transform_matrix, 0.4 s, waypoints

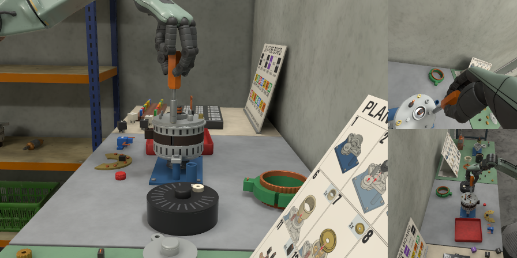R 571 -221 256, 0 0 -100, 33 -94 0, 22, tips 19 35 148, 31 77 150, 8 76 149, -13 48 77. Base. Camera 238 -950 323, 45 86 -25, 89 -46 2
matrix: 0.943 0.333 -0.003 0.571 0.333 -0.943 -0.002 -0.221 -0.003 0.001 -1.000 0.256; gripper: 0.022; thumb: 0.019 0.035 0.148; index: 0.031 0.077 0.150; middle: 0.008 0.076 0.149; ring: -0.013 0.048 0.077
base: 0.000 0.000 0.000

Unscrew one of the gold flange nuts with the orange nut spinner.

matrix: 0.576 0.817 0.004 0.570 0.817 -0.576 0.002 -0.220 0.004 0.002 -1.000 0.256; gripper: 0.006; thumb: 0.021 0.052 0.143; index: 0.030 0.068 0.147; middle: 0.007 0.068 0.146; ring: -0.013 0.048 0.072
